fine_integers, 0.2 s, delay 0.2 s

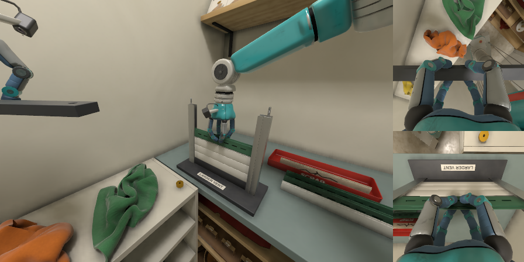R 566 -187 173, 0 2 -100, 99 -15 0, 11, tips 0 -12 122, 12 0 122, 0 13 122, -13 0 122. L 383 217 338, 0 -1 -100, 44 -90 1, 37, tips 0 25 122, 25 0 122, 0 -25 122, -24 0 122. Base. Head -12 21. Camera 168 -19 364, 91 -19 -36, -20 -98 0
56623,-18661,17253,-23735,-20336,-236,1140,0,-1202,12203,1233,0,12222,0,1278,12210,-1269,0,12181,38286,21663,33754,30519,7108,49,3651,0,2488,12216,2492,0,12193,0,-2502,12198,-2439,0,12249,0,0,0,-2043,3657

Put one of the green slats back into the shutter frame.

56625,-18730,16816,-23756,-20325,-255,0,0,-102,11603,-414,0,11223,100,-327,11316,281,0,11280,38303,21654,33842,30521,7109,52,2172,-100,485,11217,189,700,11090,-800,-201,11095,562,700,10548,-2,1,0,-2045,3657
